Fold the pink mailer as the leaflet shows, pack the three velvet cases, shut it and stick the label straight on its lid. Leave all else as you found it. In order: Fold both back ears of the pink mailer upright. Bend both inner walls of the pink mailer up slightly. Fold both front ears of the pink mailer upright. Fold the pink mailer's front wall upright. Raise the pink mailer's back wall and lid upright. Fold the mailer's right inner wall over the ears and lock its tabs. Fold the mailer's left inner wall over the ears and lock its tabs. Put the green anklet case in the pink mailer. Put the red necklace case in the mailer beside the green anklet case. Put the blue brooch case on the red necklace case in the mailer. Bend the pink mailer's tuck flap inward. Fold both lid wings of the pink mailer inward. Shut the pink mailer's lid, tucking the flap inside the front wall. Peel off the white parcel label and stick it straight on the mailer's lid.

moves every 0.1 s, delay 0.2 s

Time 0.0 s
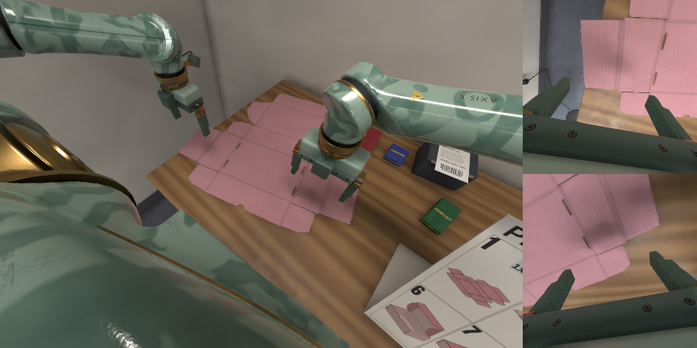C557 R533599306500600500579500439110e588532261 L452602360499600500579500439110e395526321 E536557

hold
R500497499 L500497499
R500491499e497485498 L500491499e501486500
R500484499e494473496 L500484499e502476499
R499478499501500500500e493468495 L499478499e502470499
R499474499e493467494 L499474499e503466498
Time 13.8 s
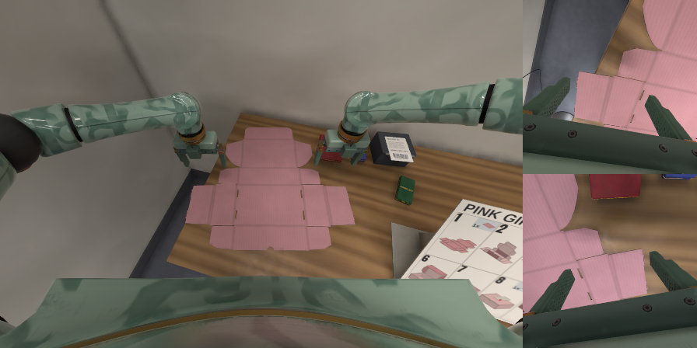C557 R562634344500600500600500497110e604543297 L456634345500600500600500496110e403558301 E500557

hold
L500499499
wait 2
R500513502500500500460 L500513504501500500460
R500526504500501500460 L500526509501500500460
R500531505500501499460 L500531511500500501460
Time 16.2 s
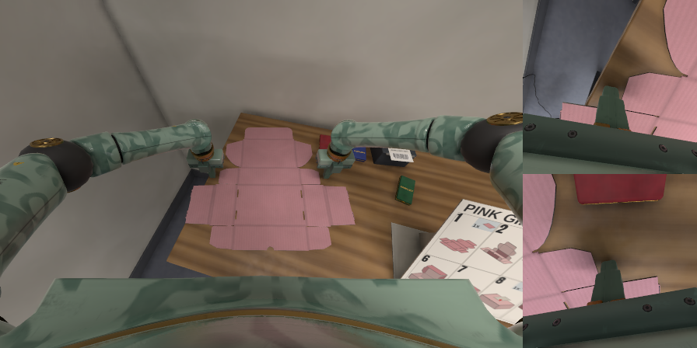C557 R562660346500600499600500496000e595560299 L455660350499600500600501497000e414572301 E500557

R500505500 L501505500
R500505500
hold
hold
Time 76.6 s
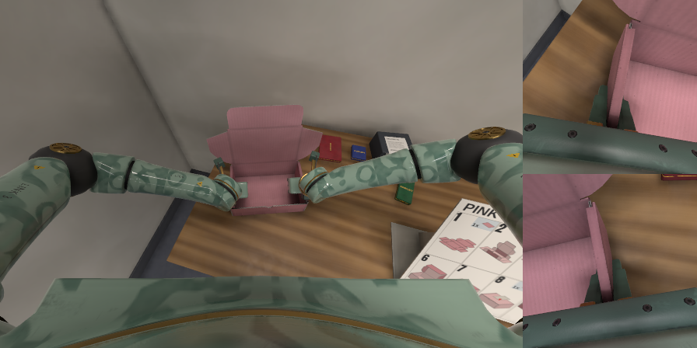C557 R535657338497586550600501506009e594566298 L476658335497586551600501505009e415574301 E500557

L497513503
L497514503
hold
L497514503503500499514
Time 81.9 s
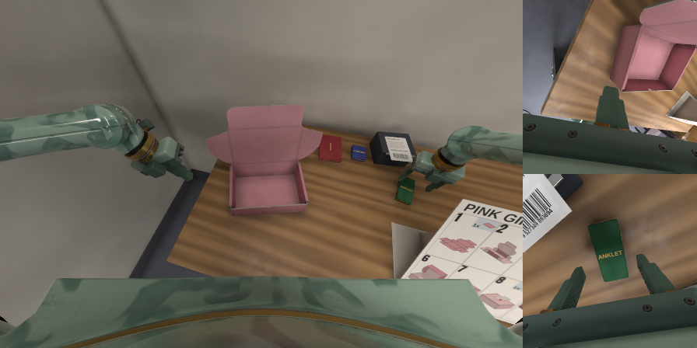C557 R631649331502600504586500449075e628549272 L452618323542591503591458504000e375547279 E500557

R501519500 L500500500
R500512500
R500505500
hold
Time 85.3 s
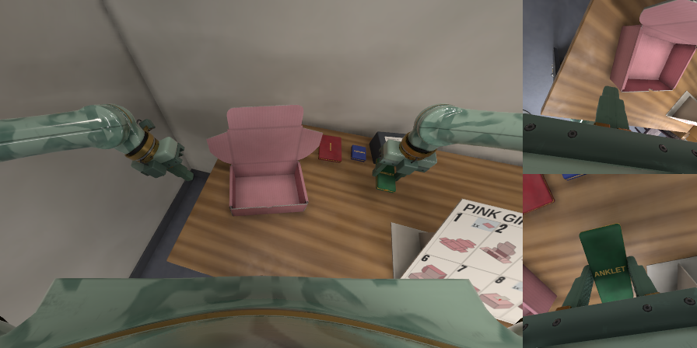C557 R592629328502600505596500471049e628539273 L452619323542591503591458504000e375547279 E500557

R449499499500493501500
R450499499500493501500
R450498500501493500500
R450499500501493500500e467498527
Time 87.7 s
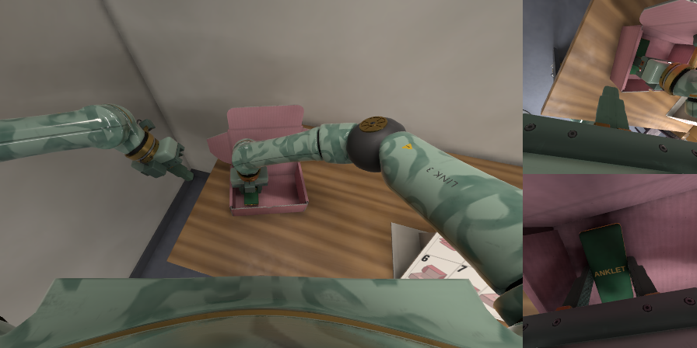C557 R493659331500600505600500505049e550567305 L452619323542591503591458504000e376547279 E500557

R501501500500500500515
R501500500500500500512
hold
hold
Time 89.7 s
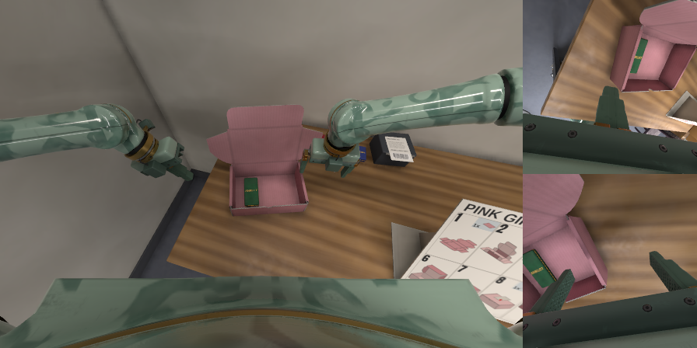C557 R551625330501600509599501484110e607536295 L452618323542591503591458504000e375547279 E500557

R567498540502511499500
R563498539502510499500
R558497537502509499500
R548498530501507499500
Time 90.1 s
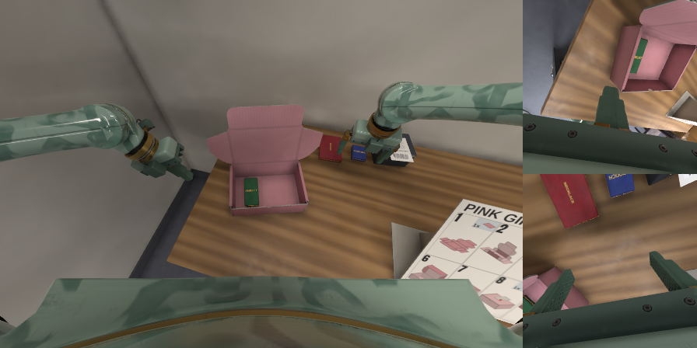C557 R581625346503599511594500467110e617538287 L452618323542591503591458504000e375547279 E500557

R535498522
R519499512501501499500
hold
hold
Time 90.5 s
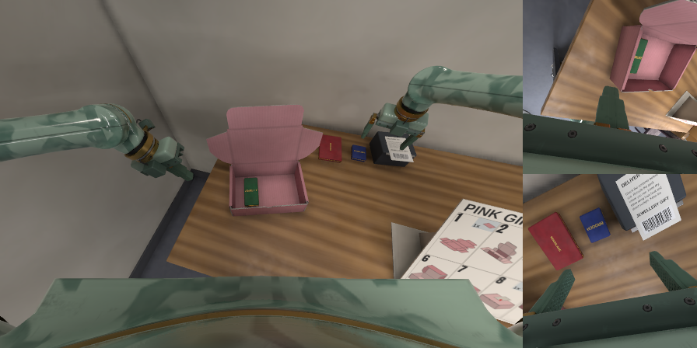C557 R602624358505599511591500458110e616541287 L452618323542591503591458504000e375547279 E500557

hold
B500500501
B500500511
B500500528
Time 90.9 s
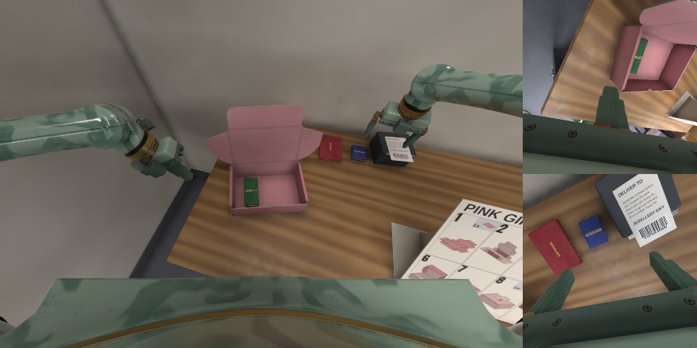C557 R604624360505599512590500457110e616541288 L452618323542591503591458504000e375547279 E500557

B500500544
B500500552
B500500552
B500500544
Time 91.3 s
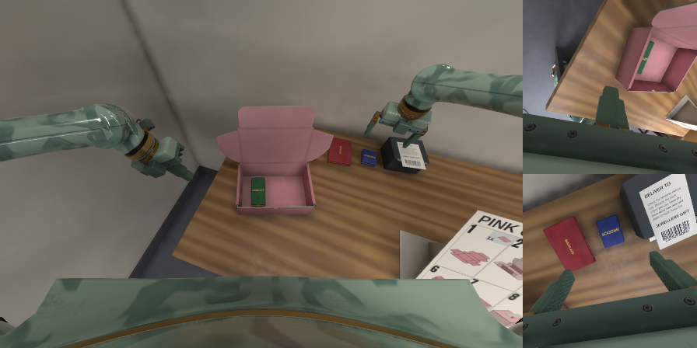C557 R604624360505599512590500457110e616541288 L452618323542591503591458504000e375547279 E500557

B500500529
hold
hold
hold
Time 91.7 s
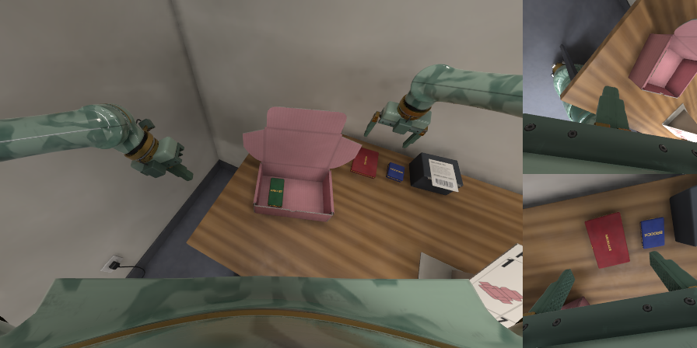C557 R604624360506599512590500457110e616541288 L452618323542591503591458504000e376547279 E500557

hold
hold
R500501500 L500501500
R500507500e503517497 L500507500e499514498
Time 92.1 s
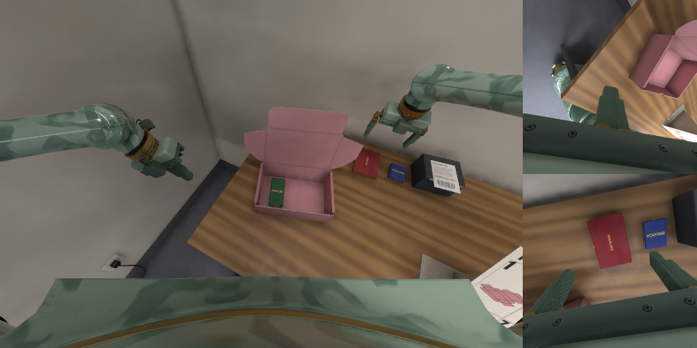C557 R604624360506599512590500457110e616541288 L452618323542591503591458504000e375547279 E500557

R500516499e506533496 L500515499e498528497
R501524499e506539496 L500523500e498534498
R500525501500500500500e504538498 L500525501500500500500e499533499
R500523500e503535498 L500523500e499531499
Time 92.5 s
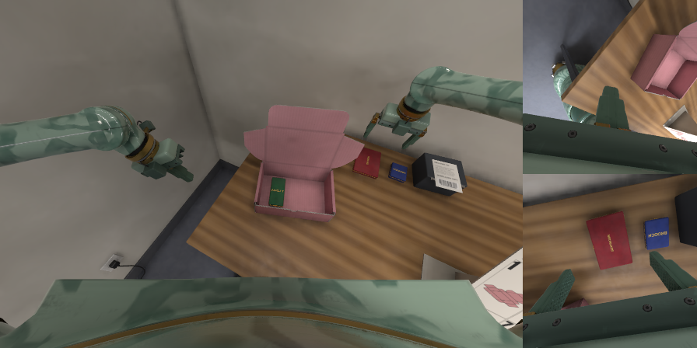C557 R604625358505599512590500457110e618549285 L452619322542591503591458504000e375552277 E500557

R500518499e504529498 L500518499e498526499
R500517499e504527498 L500517499e498525499
R500516499e504529498 L500516499e498526499
R500510500e505527497 L500510500e497523499
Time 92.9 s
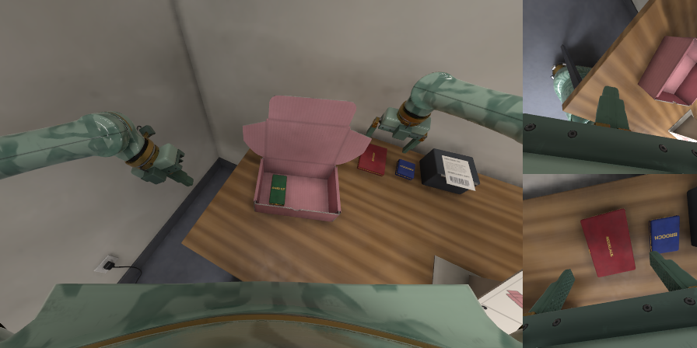C557 R604626356505599512590500457110e619552282 L452621320542591502591458504000e374554274 E500557

R501502500e503516498 Le498513498
hold
hold
hold
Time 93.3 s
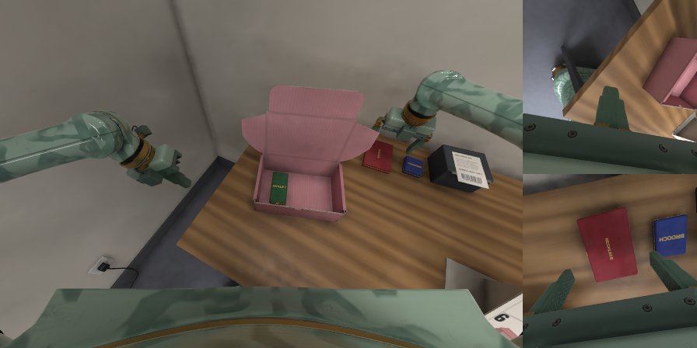C557 R604623353505599512590500457110e621555278 L452618317542591502591458504000e373556271 E500557

hold
hold
Re501491502
Re501483504
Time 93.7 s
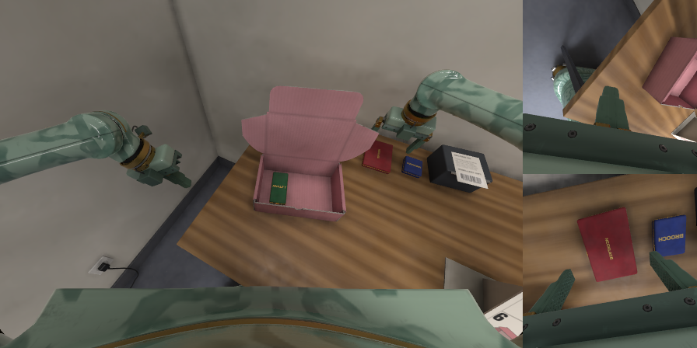C557 R604624354505599512590500457110e621555278 L452618317542591502591458504000e373556271 E500557

Re500482504
Re499483505
Re499483504
Re498483505
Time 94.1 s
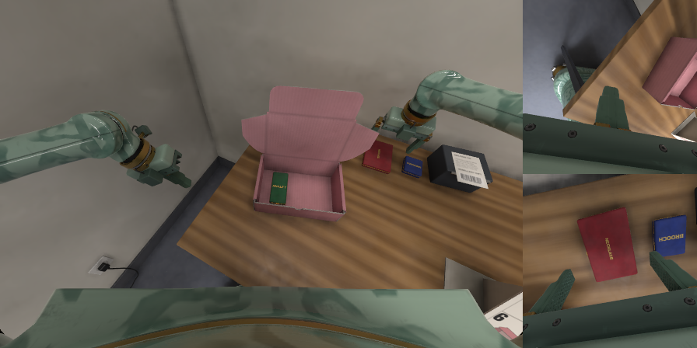C557 R604624354506599512590500457110e621550280 L452618317542591502591458504000e374556271 E500557

R499499500e497484505
Re497487504
hold
hold
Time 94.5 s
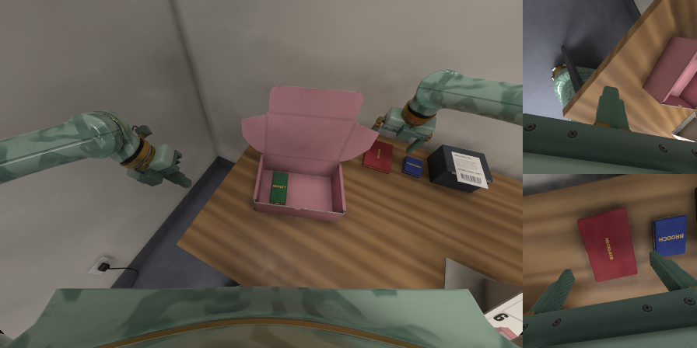C557 R604624354506599512590500457110e620542282 L452618317542591502591458504000e374556271 E500557

hold
R500507501
R501514503
R502520505501499499500
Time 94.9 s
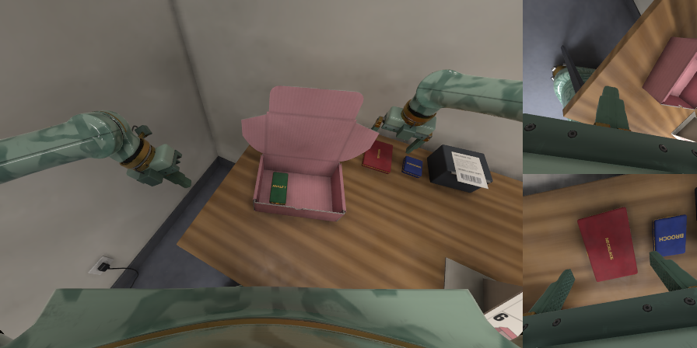C557 R604624354506599512590500457110e619541283 L452618317542591502591458504000e373556271 E500557

R502525505
R501527505
R502525504501500500500
R501519503
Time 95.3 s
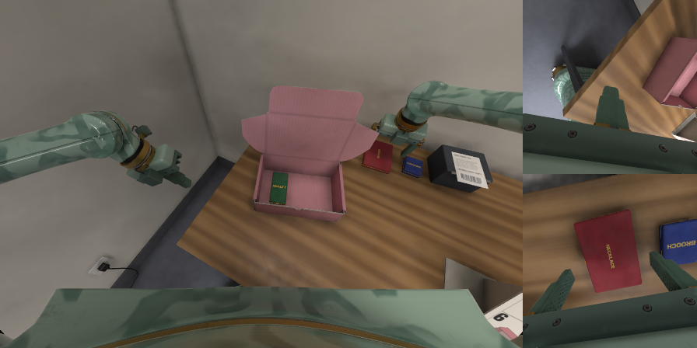C557 R604632356506599512591500458110e617546285 L452618317542591502591458504000e373556271 E500557

R501512502e494505504
R500505501
R500501500
hold
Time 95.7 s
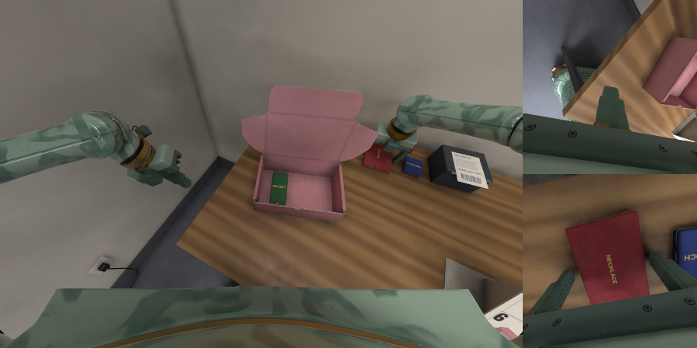C557 R605642357506599513591500458110e613551288 L452618317542591502591458504000e373556271 E500557

R501499499500500500466
hold
hold
hold
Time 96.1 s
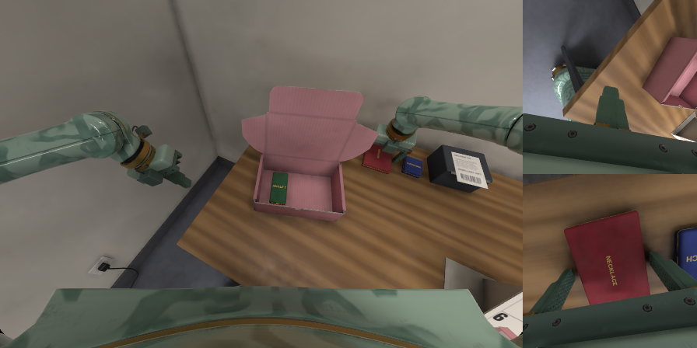C557 R605642357506599513591500458096e613551288 L452618317542591502591458504000e374557271 E500557

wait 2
R500497500
R499487500
R500476499
R500472499
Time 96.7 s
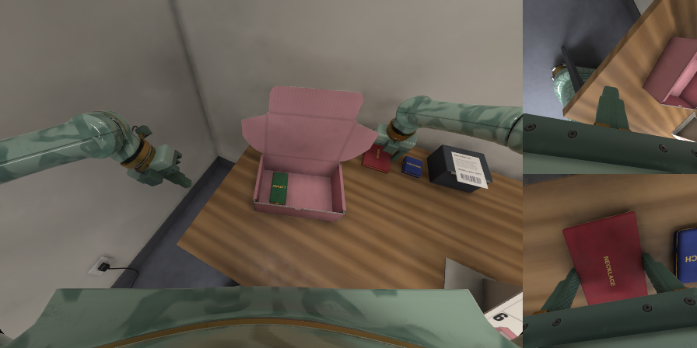C557 R605642357506599513591500458088e613551288 L452618317542591502591458504000e373557271 E500557

R499474499
R500484499
R500494500
hold
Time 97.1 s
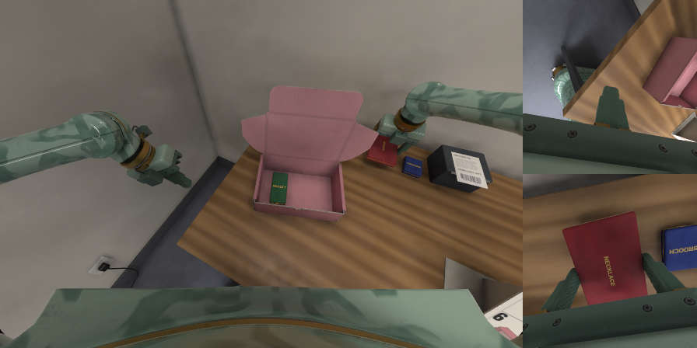C557 R605631357506599513591500458088e616545286 L452618317542591502591458504000e374557271 E500557

hold
R501486497500499500500
R502472492500498500500
R506465481500497500500 L500499499501500500500
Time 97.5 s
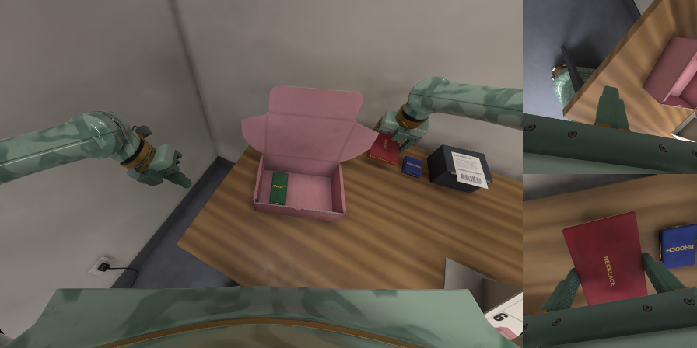C557 R605629357506599513591500458088e616545286 L452618317542591502591458504000e373557271 E500557

R509466469500496500500e526480468
R510476458499496501500e528484460
R509487450499496501500
R502492448499496500500
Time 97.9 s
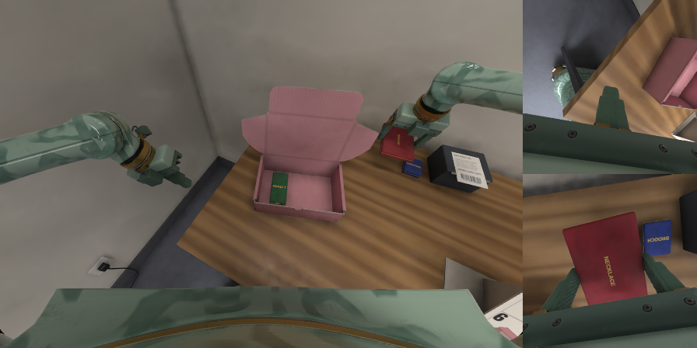C557 R607616349506599514593500462088e625537276 L452618317542591503591458504000e373556271 E500557

R493493448499496500500
R484494449499496500500
R477495451499496500500
R468496458499496500500
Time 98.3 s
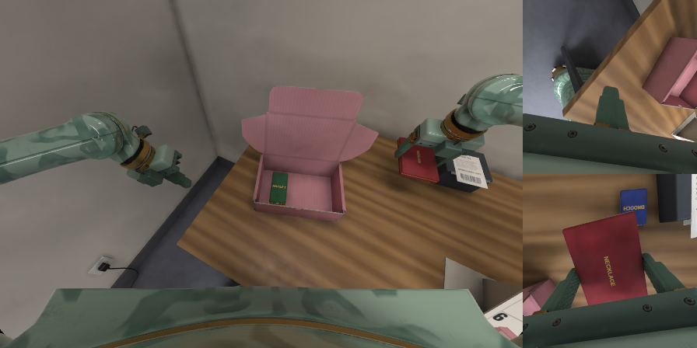C557 R607611325505599514595500469088e636537252 L452618317542591503591458504000e373557271 E500557

R460496468499496501500
R452497481499496501500
R447498492499496500500e488490539
R446500499499495500500
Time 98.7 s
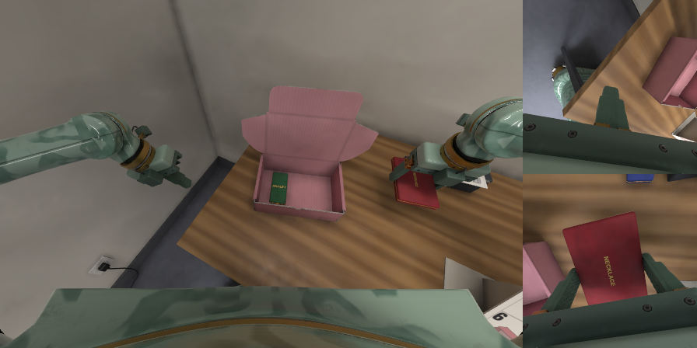C557 R594609310504599514597500474088e637538248 L452618317542591503591458504000e373557271 E500557

R446501503500495501500
R446503507500496501500
R447504510500496501500
R447506512
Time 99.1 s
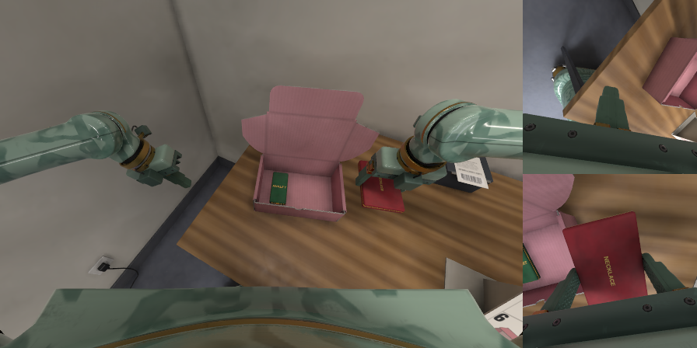C557 R568609309503599514598499481088e626533274 L452618317542591503591458504000e373556271 E500557

R448508513
R453516513
R461526513
R477538511
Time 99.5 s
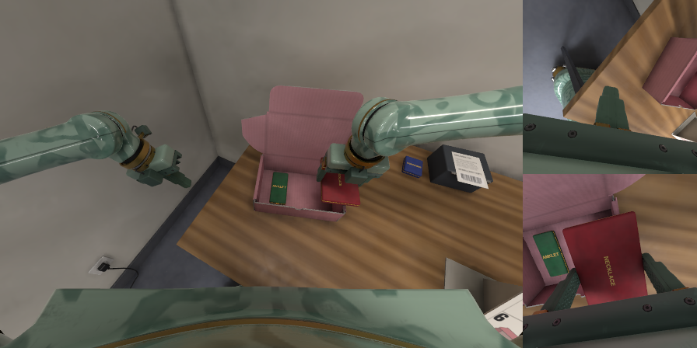C557 R548612314503599513599499484088e613533289 L452618317542591503591458504000e373556271 E500557

R491546509501499501500
R499543505
R501535501
R500525499500500500500
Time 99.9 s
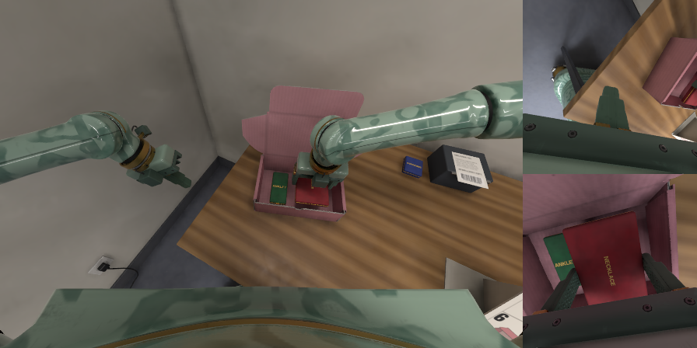C557 R537628320503599514599500484088e601543298 L452618317542591503591458504000e374556271 E500557

R500516499
R500510499
R500506500
hold
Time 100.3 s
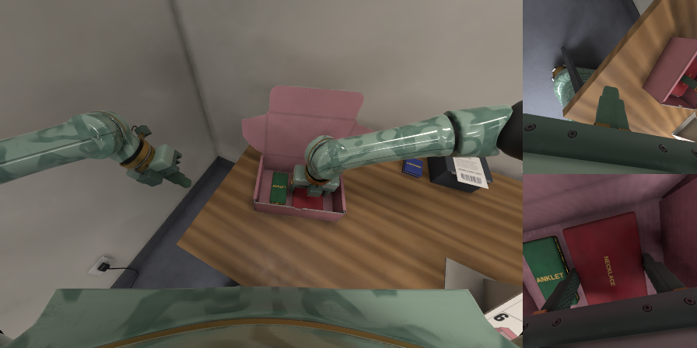C557 R537640320502599514599500484088e599552298 L452618317542591503591458504000e373556271 E500557

R500502499500500500514
R500502499500500500512
hold
hold
